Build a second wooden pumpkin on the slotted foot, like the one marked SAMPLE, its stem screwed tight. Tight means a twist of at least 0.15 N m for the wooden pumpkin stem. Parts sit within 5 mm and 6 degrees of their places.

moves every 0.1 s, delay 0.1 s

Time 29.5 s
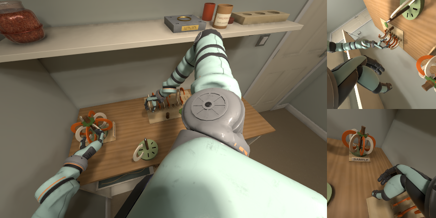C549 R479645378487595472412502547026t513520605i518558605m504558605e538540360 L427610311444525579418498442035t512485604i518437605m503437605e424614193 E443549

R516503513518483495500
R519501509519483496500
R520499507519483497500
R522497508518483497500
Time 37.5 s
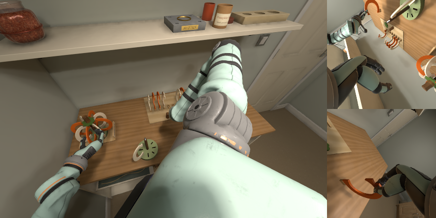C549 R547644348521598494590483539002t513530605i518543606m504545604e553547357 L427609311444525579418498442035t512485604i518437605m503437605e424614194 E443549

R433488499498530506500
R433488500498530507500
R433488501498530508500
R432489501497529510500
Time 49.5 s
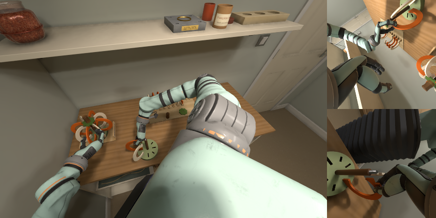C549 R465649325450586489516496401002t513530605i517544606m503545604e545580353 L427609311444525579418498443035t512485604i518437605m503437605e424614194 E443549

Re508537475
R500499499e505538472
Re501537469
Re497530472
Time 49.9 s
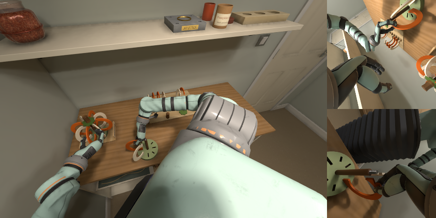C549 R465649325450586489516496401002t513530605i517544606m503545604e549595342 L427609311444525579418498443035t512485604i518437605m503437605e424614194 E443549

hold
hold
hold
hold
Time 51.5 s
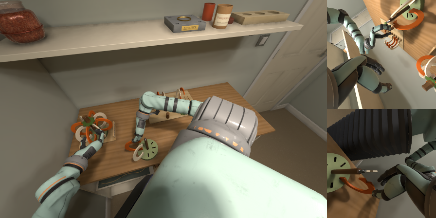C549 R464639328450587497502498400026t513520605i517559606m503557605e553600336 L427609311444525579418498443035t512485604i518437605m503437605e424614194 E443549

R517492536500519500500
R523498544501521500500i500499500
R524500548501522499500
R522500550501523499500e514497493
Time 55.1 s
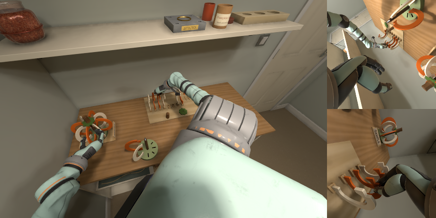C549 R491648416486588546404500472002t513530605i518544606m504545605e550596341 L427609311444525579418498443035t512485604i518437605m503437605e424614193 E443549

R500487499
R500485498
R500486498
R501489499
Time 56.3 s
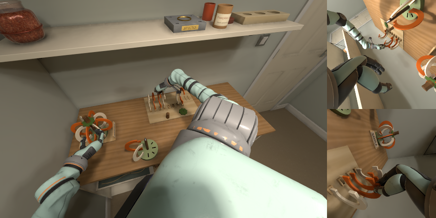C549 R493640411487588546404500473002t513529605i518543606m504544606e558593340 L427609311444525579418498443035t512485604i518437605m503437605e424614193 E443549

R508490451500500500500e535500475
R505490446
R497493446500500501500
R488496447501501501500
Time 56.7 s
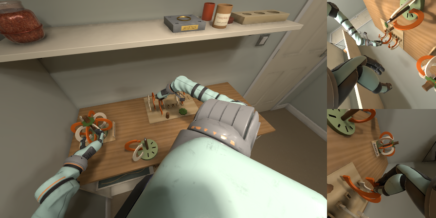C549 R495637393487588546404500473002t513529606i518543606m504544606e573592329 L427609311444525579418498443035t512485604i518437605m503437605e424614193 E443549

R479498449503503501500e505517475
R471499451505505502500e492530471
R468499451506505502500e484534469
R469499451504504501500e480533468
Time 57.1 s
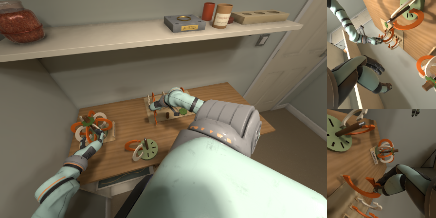C549 R487636370488585551402500478002t513529606i518543606m504544606e576600318 L427609311444525579418498443035t512485604i518437605m503437605e424614194 E443549

R475502452502503501500
R482504455502501500500
R488506461501500500500
R492507469
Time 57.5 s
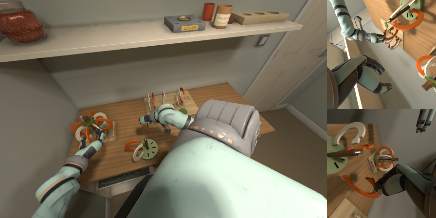C549 R475638348490582556402500483002t513529606i518543606m504544606e569612303 L427609311444525579418498442035t512485604i518437605m503437605e424614194 E443549

R496508480500500500500
R498508489
R499504495t503512496i499497499
R500500498
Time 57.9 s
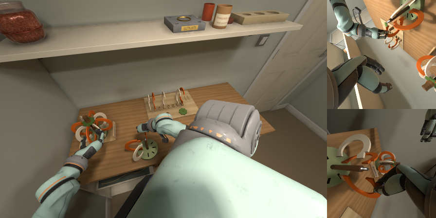C549 R473642340490582557401500483002t513529606i518543606m504544606e567615295 L427609311444525579418498442035t512485604i518437605m503437605e424614194 E443549

hold
hold
R499500498501499499500
R498502498501498498500
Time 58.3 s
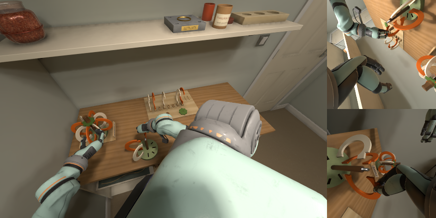C549 R474642340490582556402500483001t514530605i517544606m504544606e567615294 L427609311444525579418498443035t512485604i518437605m503437605e424614194 E443549

R498503498501498498500
R499502498501498498500
hold
hold
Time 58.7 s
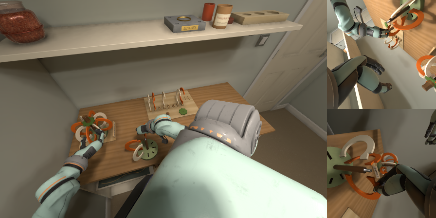C549 R473644340491581557402503480001t514530605i517544606m504544606e566615295 L427609311444525579418498442035t512485604i518437605m503437605e424614194 E443549

R500498499
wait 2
R500498499500498500500
R500498499499496499500
R500499499499495499500
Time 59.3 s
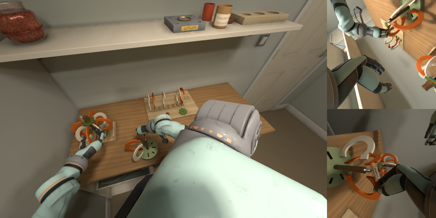C549 R473643340490582557403503478001t514530605i517544606m504544606e567615296 L427609311444525579418498443035t512485604i518437605m503437605e424614194 E443549

R500499500500496499500
hold
Rt500511496i500495498
R500498498
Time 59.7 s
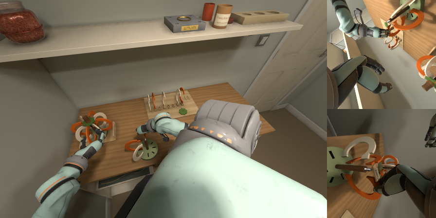C549 R473644340488582556404504473001t514530605i517544606m504544606e568614300 L427609311444525579418498443035t512485604i518437605m503437605e424614194 E443549

hold
hold
R501499499
R501500499500501500500
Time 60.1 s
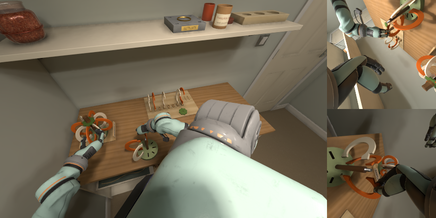C549 R473644339488582556404504473002t513529605i518543606m504544606e568614300 L427609311444525579418498443035t512485604i518437605m503437605e424614194 E443549

R501500499
R500501499
R500502499
R500502499
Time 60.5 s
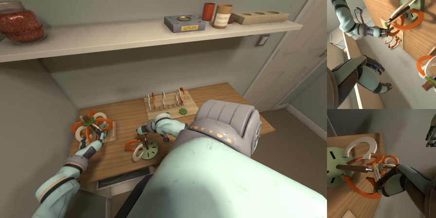C549 R473645339489582556403504474002t513529605i518543606m504544606e568614299 L427609311444525579418498443035t512485604i518437605m503437605e424614194 E443549

hold
R500500499
hold
Rt503512497i500497499
hold
R500498499
R500496499500501500500e498502496
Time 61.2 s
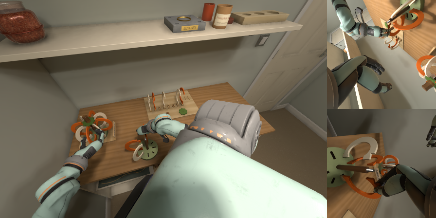C549 R473645339489582556403504474002t513529605i518543606m504544606e568614299 L427609311444525579418498443035t512485604i518437605m503437605e424614194 E443549

R500496500500503502500e497504491
R499497500500505503500e497504489
R499497499500505502500
R500497499500504502500
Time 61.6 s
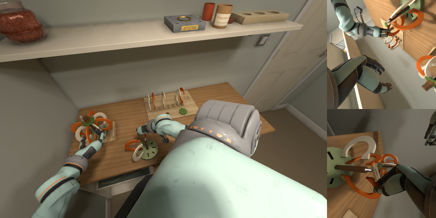C549 R473644339489582556402502478002t513529605i518543606m504544606e567615296 L427609311444525579418498442035t512485604i518437605m503437605e424614194 E443549

R500498499
hold
hold
R500499499501499499500
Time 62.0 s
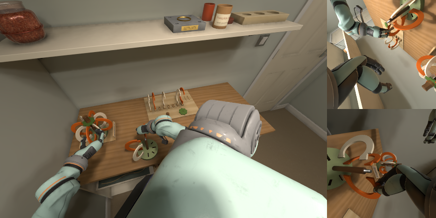C549 R473644340490582557402500482002t514530605i518544606m504544606e566616294 L427609311444525579418498443035t512485604i518437605m503437605e424614194 E443549

R499500499501497499500
R499500499
R500500499
R500501499
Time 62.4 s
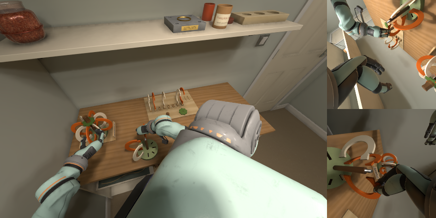C549 R473644339489581557402501479002t514530605i518544606m504544606e567615295 L427609311444525579418498443035t512485604i518437605m503437605e424614194 E443549

R500502499
hold
hold
hold
R500502499
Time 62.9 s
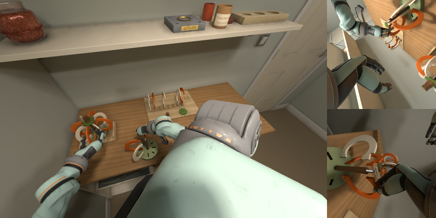C549 R473645339489581557402501479002t514530605i518544606m504544606e567615295 L427609311444525579418498443035t512485604i518437605m503437605e424614194 E443549

R500505499
R500505499
R500504499
R500502499
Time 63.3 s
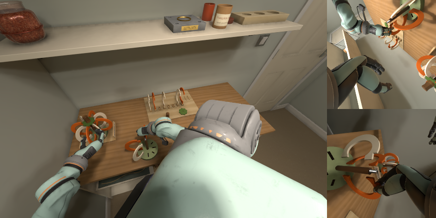C549 R473648339489581557402501479002t514530605i518544606m504544606e567615294 L427609311444525579418498443035t512485604i518437605m503437605e424614194 E443549

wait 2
R500499499t501509497i499497499m500497498
Rt500503500i500499500m500499500
Rt500499500i500501500m500501500
Rt500499500i500502500
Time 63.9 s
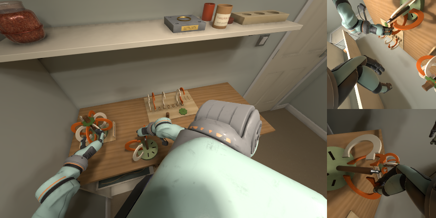C549 R473649339489581557402501479003t513529606i518544606m504544607e567615294 L427609311444525579418498443035t512485604i518437605m503437605e424614194 E443549

R500498499t501498500i500502501m500502500
R500496500i500505501m500503500
R499491502t500496499i500507500m500507500
R498485505t500492499i500510499m500511499
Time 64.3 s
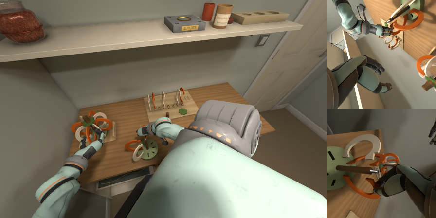C549 R473648340489581557402501479007t514527606i518546607m504547606e567615294 L427609311444525579418498443035t512485604i518437605m503437605e424614194 E443549

R497479516499500500500t499492499i500513499m500511499
R496475528498500499500t499496499i500509499
R497476539495499499500e493490544
R500479548492499499500e494482551
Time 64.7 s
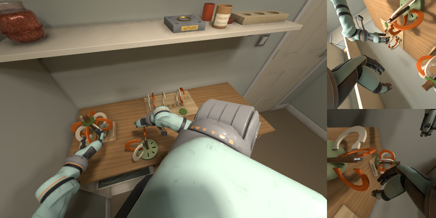C549 R471639349489583555402501479026t513520605i518558605m504558605e565614304 L427609311444525579418498442035t512485604i518437605m503437605e424614194 E443549

R505485554488498498500e496474554
R509490555484498497500e495469551
R511491555484498497500e491469546
R512492555485499497500e485472540
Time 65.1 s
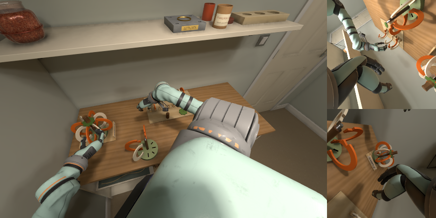C549 R474634372492593536403501476026t513520604i518559605m504559605e562604326 L427609311444525579418498442035t512485604i518437605m503437605e424614194 E443549

R512493554488499498500e480478533
R513495553492499499500e476483527
R512501549494500498500e471487523
R510507544494500498500
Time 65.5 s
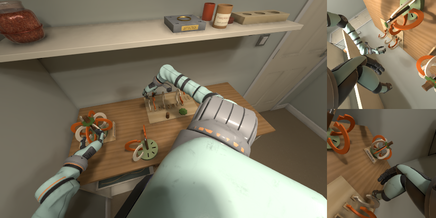C549 R479633397494598520403499474026t513520604i518559605m504559605e554593342 L427609311444525579418498442035t512485604i518437605m503437605e424614193 E443549

R508511535495499498500
R505512526496500498500
R503511516498500498500
R501509507499500498500
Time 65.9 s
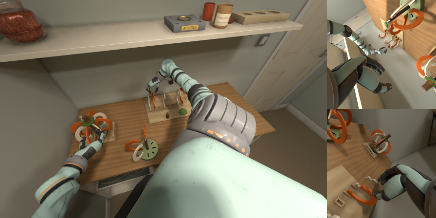C549 R482638411495599511404498473026t513520604i518559605m504559605e538588350 L427609311444525579418498442035t512485604i518437605m503437605e424614193 E443549

R501505501
hold
hold
hold
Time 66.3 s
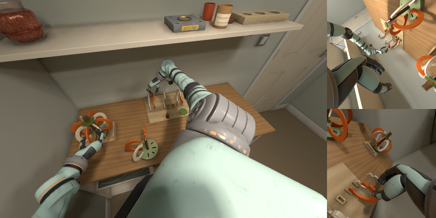C549 R482640413497599510404500473026t513520604i518559605m504559605e533586351 L427609311444525579418498442035t512485604i518437605m503437605e424614193 E443549

R499504499t500502500i500498500m499497500
R499509499500500499500t500505500i500496500m499495500
R499511499m500495500
R499512500t500504500i500496500m500495500
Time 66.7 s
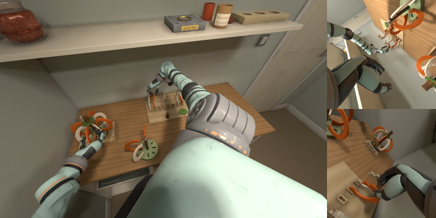C549 R482643413497599510404500473020t513523604i518556605m503555605e531587351 L427609311444525579418498442035t512485604i518437605m503437605e424614193 E443549

R500510499t500503500i500496500m500495500
R500505499t500503500i500496500m500495500
R501502499t500504500i500496500m500494500
Rt500504500i500496500m500494500
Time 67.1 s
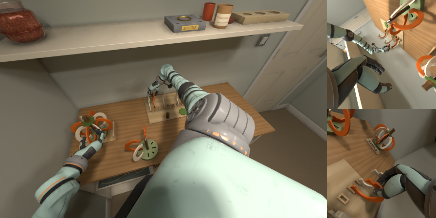C549 R482648414498599510404500473011t513527604i518552605m503550606e528586351 L427609311444525579418498442035t512485604i518437605m503437605e424614193 E443549

Rt500504500i500496500m500494500
R500497498t500504500i500495500m500495499
Rt500499500i500495500m500499499
Ri500495500
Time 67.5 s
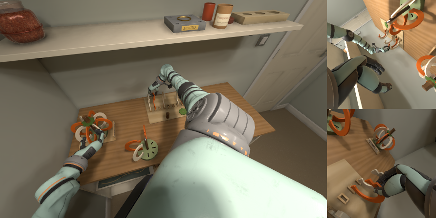C549 R482648414498599510404500473004t513529605i518547605m503545606e527586352 L427609311444525579418498443035t512485604i518437605m503437605e424614193 E443549

Rt500503499i500498500m500498499
Rt501509498i500498499m500497499
R500495498t501513496i499496497m500495498
R500491498t501513496i499495497
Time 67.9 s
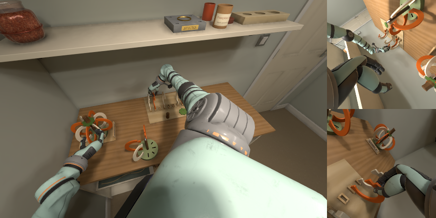C549 R482648414498599510404501473003t513530605i518545606m503545606e527586351 L427609311444525579418498443035t512485604i518437605m503437605e424614193 E443549

R501487499i499494497m501494497
R501485499t501511497
R500486498
R500489498m500495498
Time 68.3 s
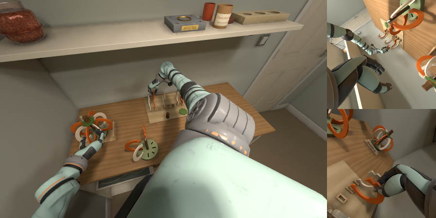C549 R482643414498599511404501473001t513531604i517545605m504544605e530586352 L427609311444525579418498443035t512485604i518437605m503437605e424614193 E443549

R500493498
hold
hold
R502495493501504500500
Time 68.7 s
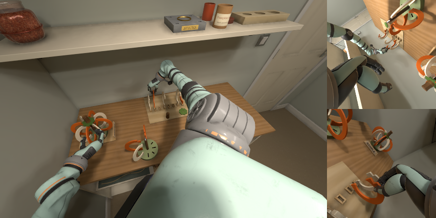C549 R482641414498599510404501473001t513531605i517545605m503544605e531586352 L427609311444525579418498443035t512485604i518437605m503437605e424614193 E443549

R503491485501509500500
R503490474501513500500
R501491463501518500500
R499493454501522500500t499510496m501495497
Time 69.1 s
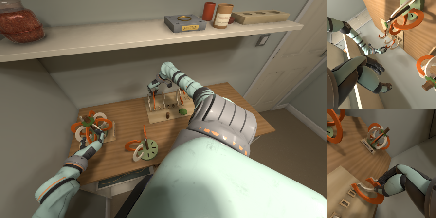C549 R483638406501599513401502489001t513531605i517545605m503544605e544590347 L427609311444525579418498443035t512485604i518437605m503437605e424614193 E443549

R497494449501524500500
R496495448501525500500e531509475
R497496449501525500500e521515474
R500497455501525500500e513517475
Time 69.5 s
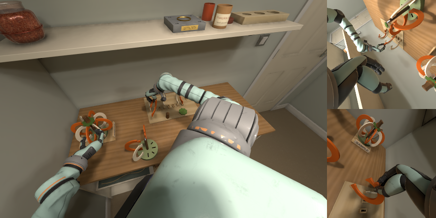C549 R482636384507599514404503526001t513531604i517545605m503544605e562594337 L427609311444525579418498443035t512485604i518437605m503437605e424614194 E443549

R503500460501526499500e505520475
R504503462501526499500e499524473
R504507460501526499500e493528468
R505508455500525498500e488531461
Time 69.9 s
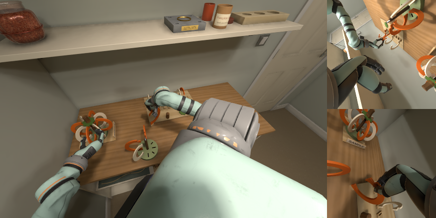C549 R483638367513598512421502562001t513531604i517545605m504544605e565603325 L427609311444525579418498443035t512485604i518437605m503437605e424614194 E443549

R506505450500525498500e484532454
R507503447500524497500
R507502448500523497500
R506501455500519498500
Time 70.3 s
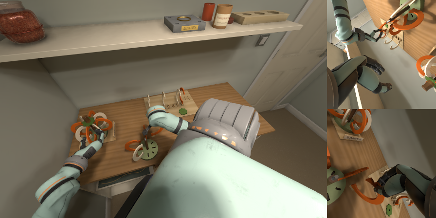C549 R487640345518598507450503586001t513531604i517545605m504544605e560616305 L427609311444525579418498442035t512485604i518437605m503437605e424614194 E443549

R505501463500514498500
R504504475500509498500
R502506485499506498500
R501504493
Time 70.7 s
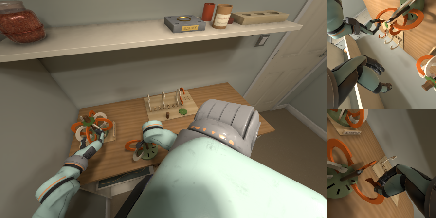C549 R489641332520598504467503594001t513531604i517545605m504544605e555621287 L427609311444525579418498442035t512485604i518437605m503437605e424614194 E443549

hold
hold
hold
hold
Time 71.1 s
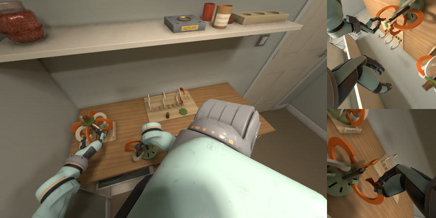C549 R489642330522598503469504595001t513531604i517545605m504544605e554622285 L427609311444525579418498443035t512485604i518437605m503437605e424614194 E443549

hold
R499500500501500501500
R497502500
R497502500
R498501500501500501500
